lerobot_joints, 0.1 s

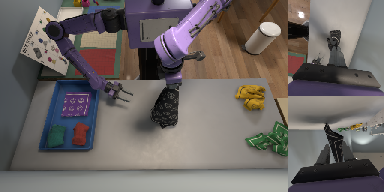R joints 91 88 46 123 23 -32 -133, 399 -189 914, 42 87 -26, -90 43 0, 40. L joints 143 -8 46 55 109 122 87, 513 2 1244, 2 17 -98, 100 -4 1, 2. Torso joints 775. Base. Camera 786 -124 1757, -42 2 -91, 8 100 -1
{"right_j1.pos": 90.7, "right_j2.pos": 88.1, "right_j3.pos": 46.2, "right_j4.pos": 123.1, "right_j5.pos": 22.6, "right_j6.pos": -31.8, "right_j7.pos": -132.8, "right_grip.pos": 42, "left_j1.pos": 143.5, "left_j2.pos": -8.3, "left_j3.pos": 46.5, "left_j4.pos": 55.3, "left_j5.pos": 109.2, "left_j6.pos": 121.9, "left_j7.pos": 87.2, "left_grip.pos": 2, "t1.pos": 775.5, "forward.pos": 0.0, "left.pos": 0.0, "turn_left.pos": 0.0}

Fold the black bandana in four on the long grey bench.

{"right_j1.pos": 90.7, "right_j2.pos": 88.1, "right_j3.pos": 46.2, "right_j4.pos": 123.1, "right_j5.pos": 22.6, "right_j6.pos": -31.8, "right_j7.pos": -132.8, "right_grip.pos": 42, "left_j1.pos": 143.5, "left_j2.pos": -8.3, "left_j3.pos": 46.4, "left_j4.pos": 55.3, "left_j5.pos": 109.2, "left_j6.pos": 122.0, "left_j7.pos": 87.3, "left_grip.pos": 0, "t1.pos": 775.5, "forward.pos": 0.0, "left.pos": 0.0, "turn_left.pos": 0.0}
